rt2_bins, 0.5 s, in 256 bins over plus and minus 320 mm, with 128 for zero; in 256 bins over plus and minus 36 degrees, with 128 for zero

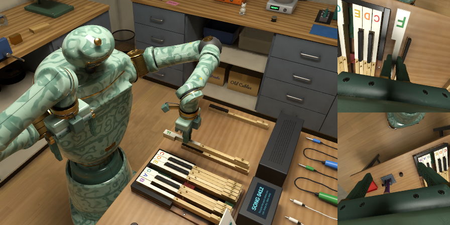R 345 -225 1106, 0 0 -100, 0 100 0, 110. L 473 136 921, 0 0 -100, -18 98 1, 11. Base. Camera 903 -476 1707, -49 57 -66, 77 64 -1

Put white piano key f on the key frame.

0 128 128 128 128 128 128 0 136 87 125 128 128 128 254 128 128 128
